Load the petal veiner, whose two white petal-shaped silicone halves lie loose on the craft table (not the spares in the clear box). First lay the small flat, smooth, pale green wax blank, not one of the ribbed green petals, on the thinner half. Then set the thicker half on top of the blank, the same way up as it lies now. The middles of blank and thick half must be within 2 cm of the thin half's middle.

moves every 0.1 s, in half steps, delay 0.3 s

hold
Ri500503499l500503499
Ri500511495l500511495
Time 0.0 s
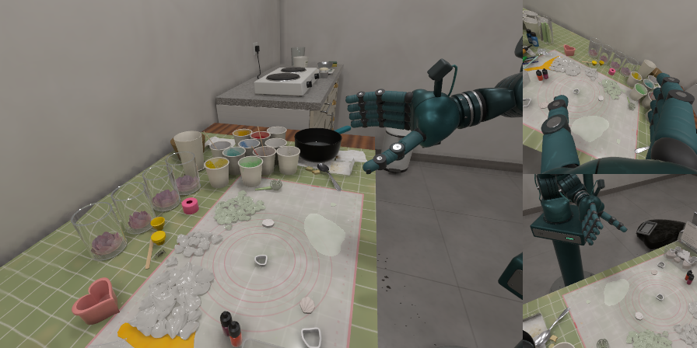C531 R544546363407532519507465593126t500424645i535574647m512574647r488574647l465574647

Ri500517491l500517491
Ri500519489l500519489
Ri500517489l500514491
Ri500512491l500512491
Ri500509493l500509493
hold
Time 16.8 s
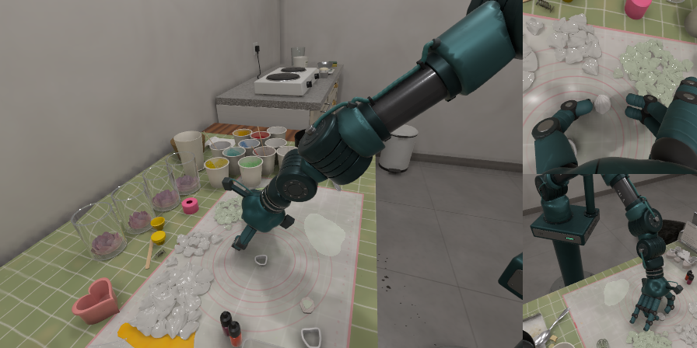C531 R480607367451581532532483593046t500466631i535600631m512530631r488530631l465602629

R499516502
R500510500
R500504500
hold
hold
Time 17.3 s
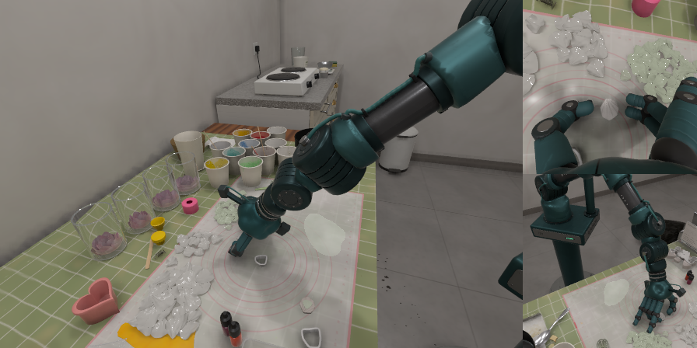C531 R478611366451581532532482593044t500468629i535600631m512530631r488530631l465602629

Rt500505500i500502498m500496500r500496500
Rt500508500m500493500r500493500
Rt500511500m500490500r500490500
Rt500501499m500499499r500499499
Rt500502499i500502498m500499499r500499499l500499501
Rt500499500i500503497m500498500r500497500l500500499
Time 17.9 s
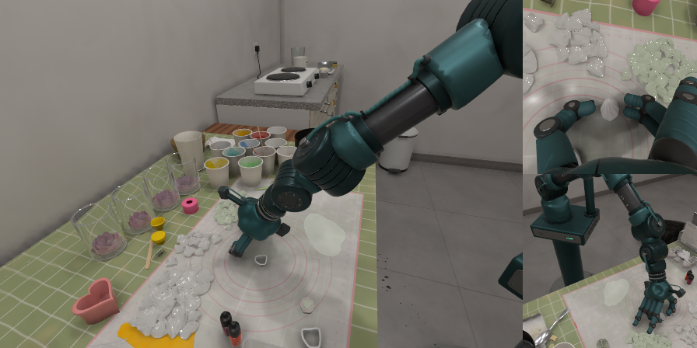C531 R478611366451581532532482593036t500471629i535599632m512526631r488526631l465602629

Rt500502500m500495500
Rt500504499r500495500
Rt500505499m500496500r500496500
hold
Rt500504500
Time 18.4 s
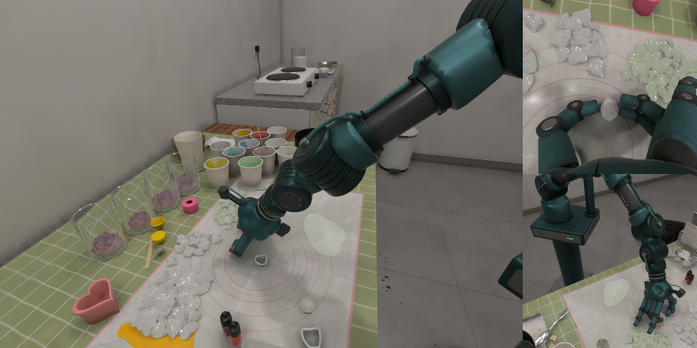C531 R478611366451581532532482593028t500474629i535598633m512520630r488520631l465599632

Rt500500499r500499499
Rt500501498i500502498m500498499r500497498l500502498
Rt500503497i500498502m500497498r500495497l500498501
Ri500495504r500496498l500495504
Rt500505498i500494504m500497499r500495499l500495504
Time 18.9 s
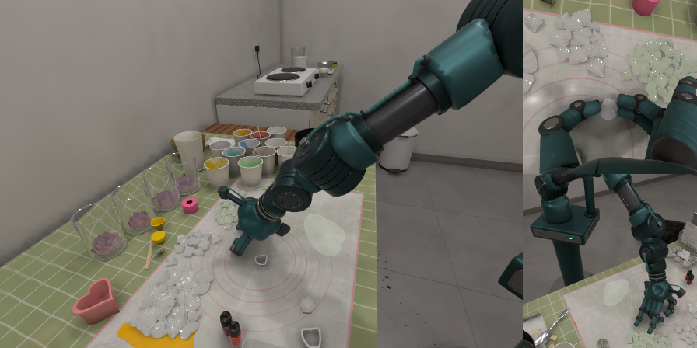C531 R478611366451581532532482593022t500478629i535598633m512517630r488519631l465598633

Ri500494504l500497502
Rt500504499i500495503l500497502
Ri500493504m500499500r500494498
Ri500493504l500496503
R501492498i500493504
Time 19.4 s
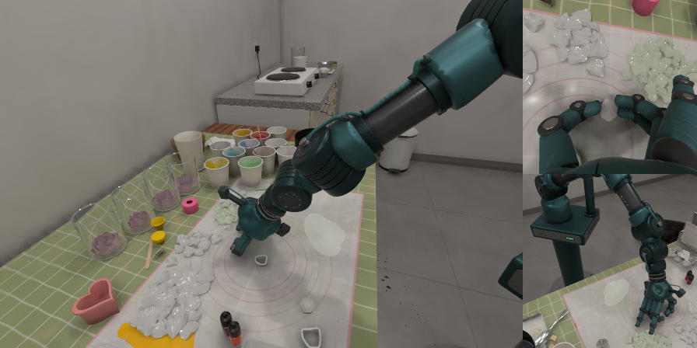C531 R478611366451581532532482593019t500478628i535591638m512514629r488518631l465592638

R502480494i500494503m500500501r500495499l500497502
R507466482499496502500t500503499i500497501m500501501r500496499l500499500
R514458470500492500500t500502499i500502499l500503497
R524458455501480498500i500506497l500506495
R529466443501468498500i500508495m500501501l500509494
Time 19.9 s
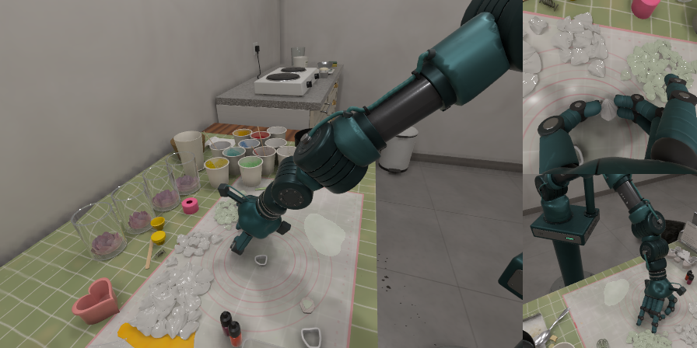C531 R479609365450581532532482593019t500478628i535582643m512513629r488518631l465588640

R531474437500464497500t500501500i500508495l500510493
R533482434500462497500i500508495r500497499l500509493
R535486433500462497500i500507495m500501500l500507495
R535490433500462500500i500506496
R534494430500460500500i500505497l500504496
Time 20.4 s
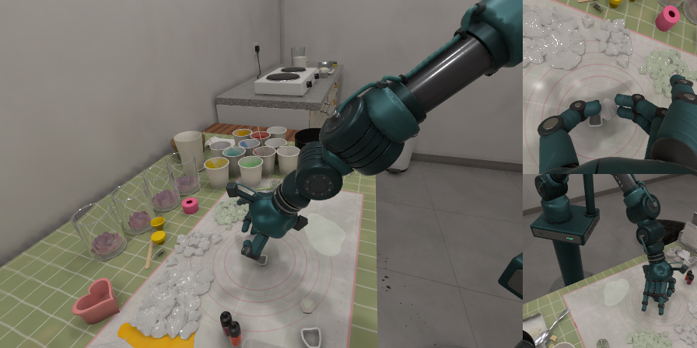C531 R485600351445581521509481598020t500478629i535590639m512514630r488518631l465594637

R534498430500460497500i500504497l500503497
R534500430500462497500l500501499
R533504431500462497500i500502498
R531506435500464497500i500503497r500497499l500498501
R528508440500466497500t500502499i500504497l500497502
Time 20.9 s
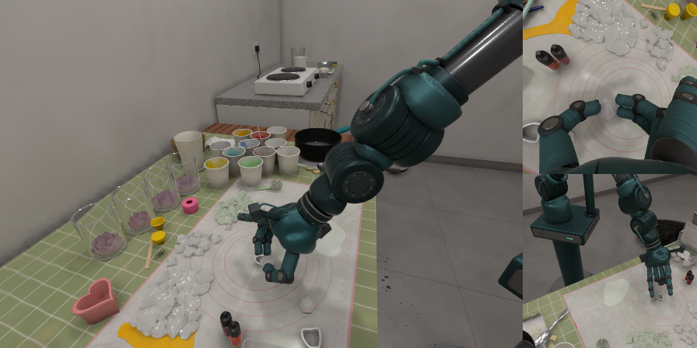C531 R494598333442582502475481595020t500478629i535597634m512515630r488518631l465599632

R524508452498472499500
R515506469500480500500i500503498l500498502
R508504484
R502502494498496499500m500499500r500496498l500498502
Ri500499500
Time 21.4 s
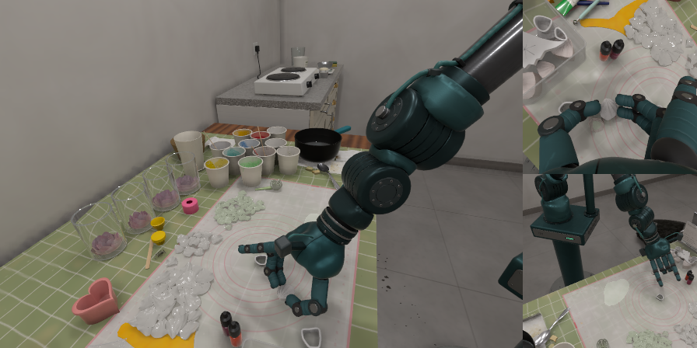C531 R501599318445582485449481584020t500478629i535598633m512515630r488518631l465597634

Ri500499501l500498501
Ri500498502r500497499
R510504503i500497503
R525510508i500499500l500501500
R535518511502502501500i500501499m500501500l500502499
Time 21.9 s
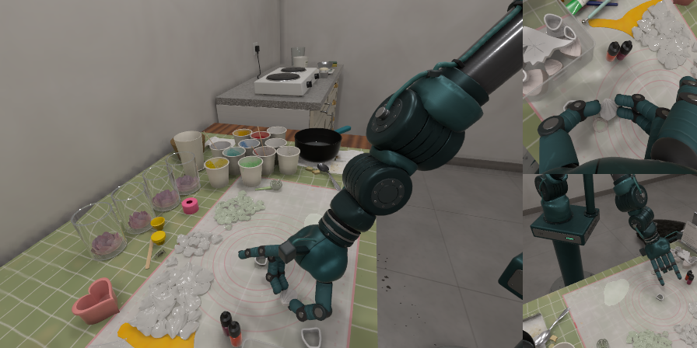C531 R502600316446582483446481582020t500478629i535598633m512514630r488517631l465594636

R541530513i500503497
R535536511l500501499
R521534507i500505496
R507526501
R502518501i500504497
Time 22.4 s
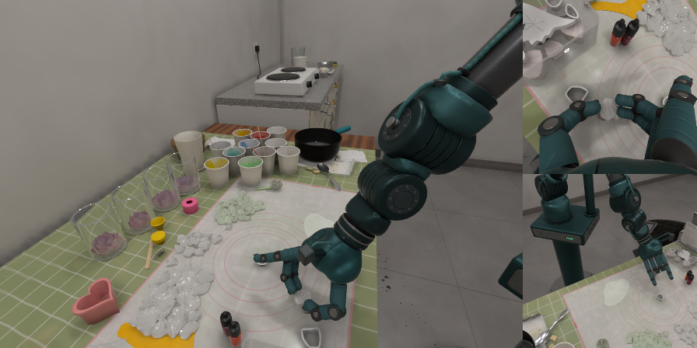C531 R510604319445582485447480583020t500478629i535594636m512515630r488517631l465595635

R500510500m500499500l500499501
Rl500498501
hold
Ri500499501r500496499l500498501
Rl500498501
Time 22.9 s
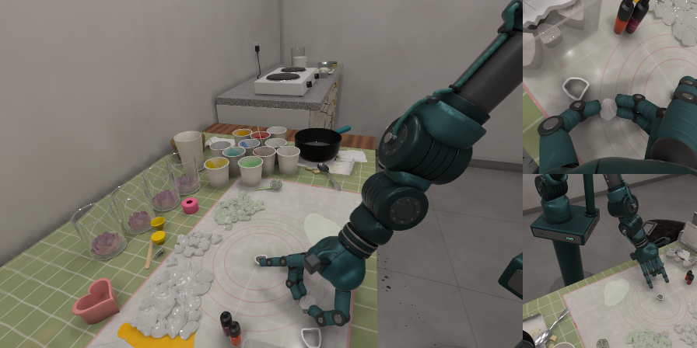C531 R511609319445582484447480583020t500478629i535598634m512515630r488517631l465596635

hold
Rl500499501
Rl500501500
Rt500501500r500498499
Rt500501500r500499500l500499500
R500502500499500502500t500499500m500501500r500501500
R500502500499500504500l500499500
Rt500498500m500502500r500501500
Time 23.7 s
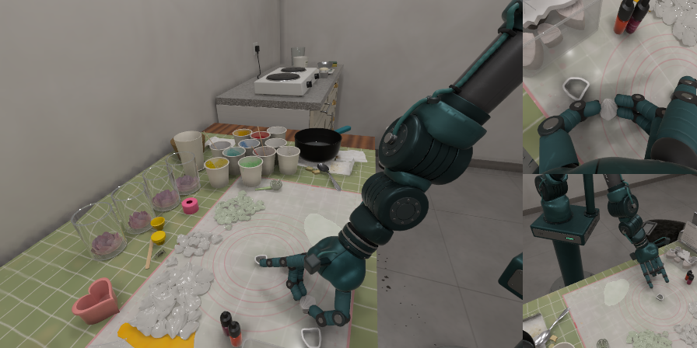C531 R511609319445582485447480583020t500478629i535597634m512514630r488518631l465594636

R500502500499500504500t500498500m500502500r500501500
R500498500t500494500m500505500r500505500
R500490500t500491500i500503498m500510500r500510499l500505497
R502478501t500490500i500504496m500513500r500511499l500507495
R504464501t500492501i500505496m500511501l500507495
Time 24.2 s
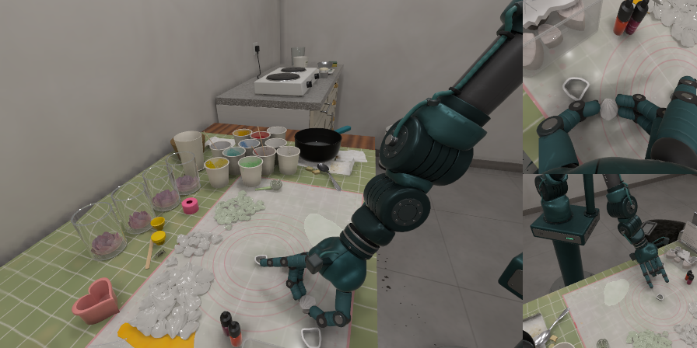C531 R511610319443581484448480583023t500476629i535597634m512516630r488519631l465592637

R510448500t500495501m500507500l500506495
R518432500t500498501l500505496
R530422501t500499500i500504496
R543416502i500503497m500501500
R551424501
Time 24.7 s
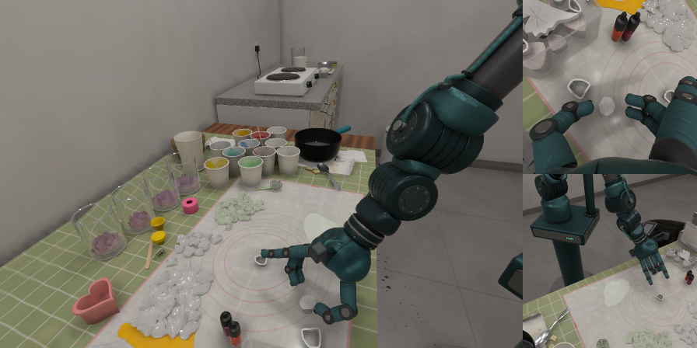C531 R512602319443580484448479583044t500467629i535599632m512529631r488530630l465599632

R551432501i500504497
R546448501
R537462502i500503498
R526478500
R511490499
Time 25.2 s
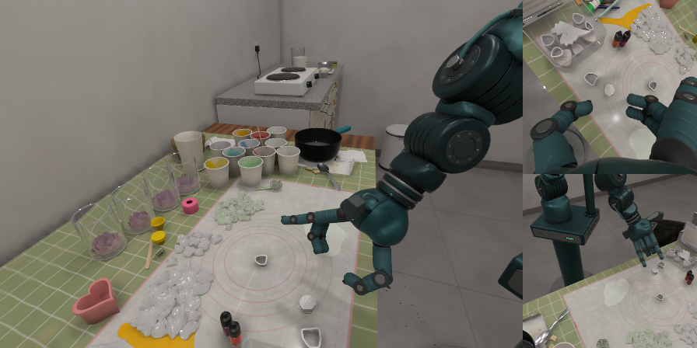C531 R523583320442580484448479583046t500466628i535600631m512531630r488531630l465603629

hold
hold
hold
hold
hold
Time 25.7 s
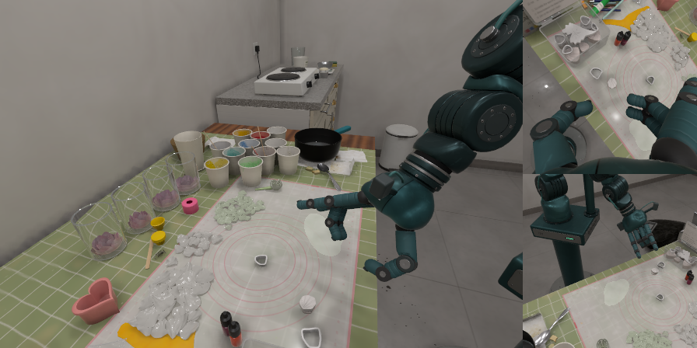C531 R529577320443580484448479583046t500466629i535602630m512531630r488531630l465603629

hold
hold
hold
hold
hold
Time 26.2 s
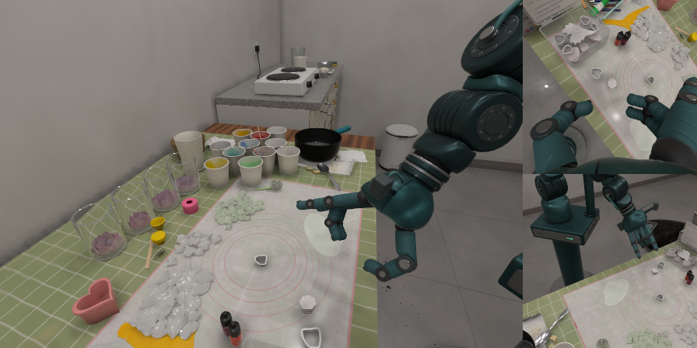C531 R529577320443580484448479583046t500466629i535602630m512531630r488531630l465603629

hold
hold
hold
hold
hold
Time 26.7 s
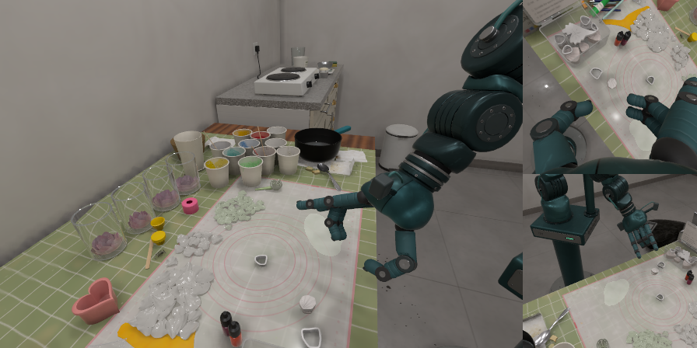C531 R529577320443580484448479583046t500466629i535602630m512531630r488531630l465603629

done
